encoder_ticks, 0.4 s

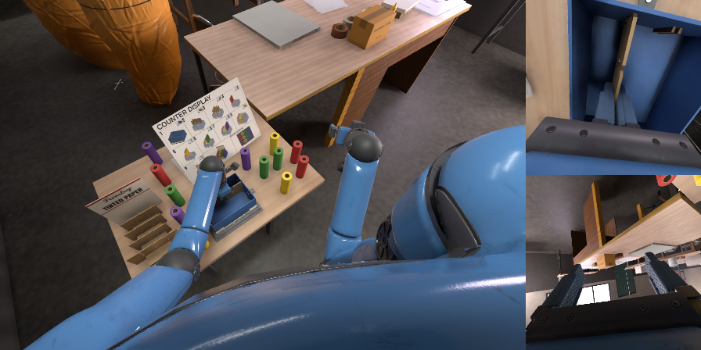R joints 31 -3 133 0 -78 0, 475 -458 1190, 68 -42 -60, 52 85 0, 94. L joints -26 22 67 0 -90 133, 517 -1 923, 0 0 -100, -96 -29 0, 7. Torso joints 845. Base. Camera 94 -23 1755, 48 -17 -86, -34 -94 0
2405,2016,3567,2045,1166,2048,94,1747,2300,2813,2047,1030,3567,7,845,0,0,2048

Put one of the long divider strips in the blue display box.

2405,2017,3567,2045,1166,2048,94,1747,2300,2808,2046,1036,3567,22,845,0,0,2048
